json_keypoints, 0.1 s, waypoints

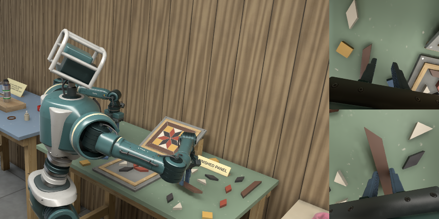R 474 -237 61, 0 -1 -100, -98 -21 0, 26. L 378 340 97, 0 0 -100, 35 -94 0, 36. Base. Camera -456 -1486 923, 51 80 -32, 86 -51 8
{"right": {"points": [474.2, -236.1, 180.9, 496.9, -232.3, 60.9, 451.8, -241.9, 60.9]}, "left": {"points": [377.9, 340.6, 217.0, 387.7, 314.1, 97.0, 368.2, 366.9, 97.0]}, "base": [0.0, 0.0, 0.000]}

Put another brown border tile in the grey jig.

{"right": {"points": [446.1, -168.3, 184.8, 466.9, -175.3, 64.8, 424.9, -163.4, 64.8]}, "left": {"points": [377.7, 340.6, 216.9, 387.8, 314.1, 97.0, 368.2, 366.8, 96.9]}, "base": [0.0, -0.1, 0.000]}
